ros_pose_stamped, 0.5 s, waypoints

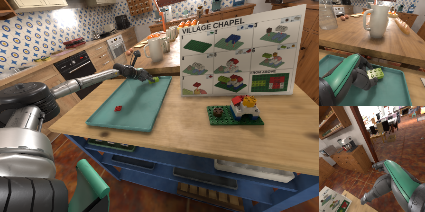R 467 -318 424, 72 43 -54, 50 -86 -1, 96, tips 15 -12 123, 21 106 124, 4 106 125, -13 107 122, -28 104 102. L 682 537 26, 50 -42 -76, -64 -77 0, 14, tips 15 -27 124, 15 -68 125, 6 -44 66, -10 -41 58, -21 -40 53. Base. Head 38 25. Camera 212 57 346, 54 56 -63, 58 -79 -19
right_pose: {position: {x: 0.4670, y: -0.3177, z: 0.4237}, orientation: {x: -0.848, y: -0.225, z: -0.461, w: 0.129}}
right_gripper: {position: 0.0960}
right_thumb: {thumb_x: 0.0149, thumb_y: -0.0120, thumb_z: 0.1231}
right_index: {index_x: 0.0211, index_y: 0.1056, index_z: 0.1242}
right_middle: {middle_x: 0.0039, middle_y: 0.1063, middle_z: 0.1253}
right_ring: {ring_x: -0.0125, ring_y: 0.1067, ring_z: 0.1216}
right_little: {little_x: -0.0281, little_y: 0.1044, little_z: 0.1022}
left_pose: {position: {x: 0.6823, y: 0.5370, z: 0.0264}, orientation: {x: 0.881, y: -0.321, z: 0.326, w: 0.119}}
left_gripper: {position: 0.0137}
left_thumb: {thumb_x: 0.0153, thumb_y: -0.0270, thumb_z: 0.1238}
left_index: {index_x: 0.0151, index_y: -0.0675, index_z: 0.1249}
left_middle: {middle_x: 0.0065, middle_y: -0.0438, middle_z: 0.0658}
left_ring: {ring_x: -0.0097, ring_y: -0.0409, ring_z: 0.0584}
left_little: {little_x: -0.0212, little_y: -0.0403, little_z: 0.0533}
base: {forward: 0.0000, left: 0.0000, turn_left: 0.000}
head: {pan: 0.662, tilt: 0.437}

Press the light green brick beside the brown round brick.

right_pose: {position: {x: 0.4670, y: -0.3179, z: 0.4236}, orientation: {x: -0.848, y: -0.225, z: -0.461, w: 0.129}}
left_pose: {position: {x: 0.6703, y: 0.5132, z: 0.0690}, orientation: {x: 0.874, y: -0.340, z: 0.323, w: 0.126}}
left_gripper: {position: 0.0000}
left_thumb: {thumb_x: 0.0174, thumb_y: -0.0486, thumb_z: 0.1167}
left_index: {index_x: 0.0191, index_y: -0.0455, index_z: 0.1178}
left_middle: {middle_x: 0.0065, middle_y: -0.0448, middle_z: 0.0628}
left_ring: {ring_x: -0.0106, ring_y: -0.0427, ring_z: 0.0558}
left_little: {little_x: -0.0212, little_y: -0.0413, little_z: 0.0513}
base: {forward: -0.0001, left: 0.0000, turn_left: 0.000}
